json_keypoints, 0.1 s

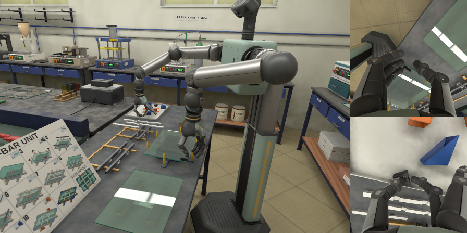R 621 -369 883, -5 0 -100, -100 -1 5, 9, tips 0 -15 145, 23 101 131, 0 12 146, -23 103 129. L 409 376 990, -1 1 -100, 98 18 -1, 20, tips 0 20 144, 23 -18 146, 0 -18 146, -23 -19 146. Base. Camera 601 1156 1456, -14 -92 -36, -99 14 3
{"right": {"points": [626.3, -369.1, 1002.8, 635.4, -368.4, 882.3, 606.1, -368.7, 883.6], "thumb": [0.0, -14.5, 144.6], "index": [23.0, 100.6, 131.0], "middle": [0.0, 12.5, 146.4], "ring": [-23.0, 102.7, 129.2]}, "left": {"points": [410.3, 374.7, 1110.0, 429.2, 379.1, 989.9, 389.7, 371.9, 990.2], "thumb": [0.0, 19.9, 144.4], "index": [23.0, -18.1, 146.5], "middle": [0.0, -17.9, 146.3], "ring": [-23.0, -18.6, 146.3]}, "base": [0.0, 0.0, 0.000]}

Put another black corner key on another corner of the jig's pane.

{"right": {"points": [626.2, -368.9, 1003.0, 631.4, -368.3, 882.6, 609.8, -368.5, 883.6], "thumb": [0.0, -10.7, 144.6], "index": [23.0, 103.3, 128.4], "middle": [0.0, 8.6, 146.4], "ring": [-23.0, 102.8, 129.0]}, "left": {"points": [410.6, 374.7, 1109.9, 429.3, 379.2, 989.8, 390.0, 372.0, 990.1], "thumb": [0.0, 20.0, 144.3], "index": [23.0, -18.2, 146.4], "middle": [0.0, -17.7, 146.3], "ring": [-23.0, -18.1, 146.2]}}
